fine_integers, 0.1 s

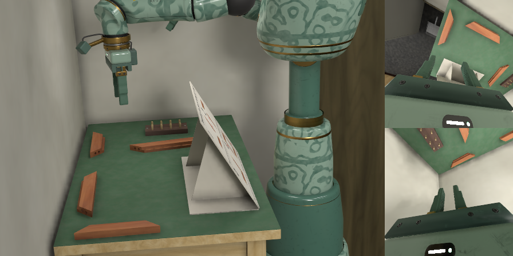R 461 -148 413, 57 0 -82, 0 100 0, 22. L 437 521 358, 0 0 -100, 45 -89 0, 63. Base. Camera -26 1883 765, 20 -92 -33, -98 -19 -5
46079,-14798,41326,34,25384,44,2204,43707,52083,35841,30556,7272,76,6342,0,0,0

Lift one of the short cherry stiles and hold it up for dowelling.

46117,-14830,41309,36,25388,42,2204,43745,52068,35837,30555,7272,77,6342,-1308,3311,-438
